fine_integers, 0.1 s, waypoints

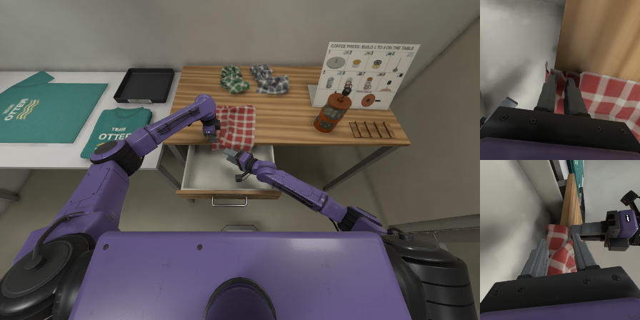R 490 56 867, 55 78 -29, 17 24 96, 42. L 585 134 872, 0 0 -100, 100 -1 0, 19. Base. Head 0 62. Camera 114 0 1523, 47 0 -88, 0 -100 0
48965,5586,86659,6834,21656,16027,4225,58453,13393,87210,22270,22154,-17,1891,0,0,0,12,10828

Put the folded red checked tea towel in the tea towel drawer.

48935,5596,86705,6899,21578,16014,4225,58166,13393,87194,22282,22142,-16,3259,56,0,5,12,10780
